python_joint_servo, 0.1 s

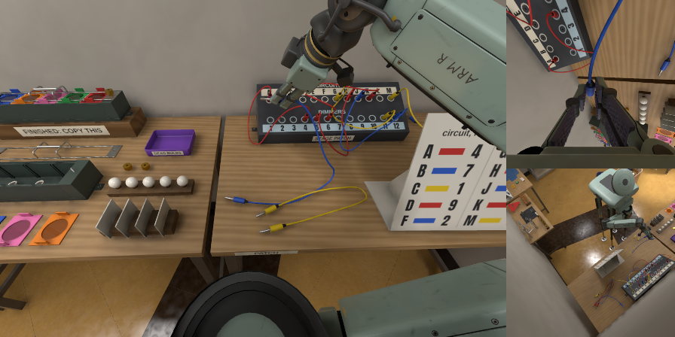R joints 90 111 -55 115 -63 73 143, 672 -87 1094, 55 25 -79, -82 33 -47, 15. Torso joints 583. Base. Head -2 47. Camera 236 -3 1312, 68 -2 -73, -3 -100 0
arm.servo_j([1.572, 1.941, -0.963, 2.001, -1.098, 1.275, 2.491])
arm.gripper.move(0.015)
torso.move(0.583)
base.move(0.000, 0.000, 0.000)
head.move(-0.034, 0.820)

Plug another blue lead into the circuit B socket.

arm.servo_j([1.560, 1.938, -0.869, 1.982, -1.207, 1.309, 2.458])
arm.gripper.move(0.000)
